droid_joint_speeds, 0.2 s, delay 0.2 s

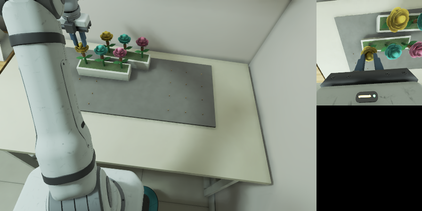R joints -19 36 86 0 58 19, 628 200 179, 0 0 -100, 0 -100 0, 25. Torso joints 495. Base. Camera 13 -130 738, 54 -2 -84, 9 -99 8

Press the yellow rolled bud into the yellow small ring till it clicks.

[0.00, -0.25, -0.06, 0.00, 0.31, 0.00, 0.41, 0.000, 0.000, 0.000, 0.00]
